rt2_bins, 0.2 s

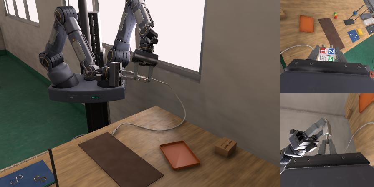R 407 307 229, 32 95 1, 20 -6 -98, 11. L 469 342 244, 69 -15 -70, 13 -94 32, 54. Camera 1494 346 632, -91 -1 -41, -1 100 -2

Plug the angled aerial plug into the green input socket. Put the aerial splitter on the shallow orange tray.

0 133 129 129 128 127 127 255 128 127 128 128 130 127 152
